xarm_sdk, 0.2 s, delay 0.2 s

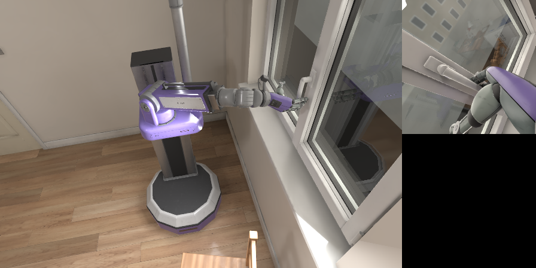R 316 590 1294, -63 76 -12, 76 58 -31, 93, tips 15 -10 122, 22 104 119, 4 105 123, -14 104 120, -28 102 98. Camera 1080 144 1944, -69 4 -72, 15 98 -9
arm.set_servo_cartesian([316.1, 590.0, 1294.2, -111.7, -70.3, 60.2])
arm.set_gripper_position(850)
arm.move_thumb(15.0, -9.9, 122.0)
arm.move_index(21.6, 103.5, 119.0)
arm.move_middle(4.3, 105.2, 122.6)
arm.move_ring(-13.7, 103.6, 120.0)
arm.move_little(-28.1, 101.7, 98.3)

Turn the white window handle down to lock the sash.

arm.set_servo_cartesian([318.8, 593.7, 1295.7, -108.6, -69.5, 57.9])
arm.set_gripper_position(849)
arm.move_thumb(14.8, -9.7, 122.0)
arm.move_index(21.4, 103.1, 118.8)
arm.move_middle(4.3, 104.6, 122.7)
arm.move_ring(-11.9, 73.8, 124.1)
arm.move_little(-28.4, 101.5, 98.4)
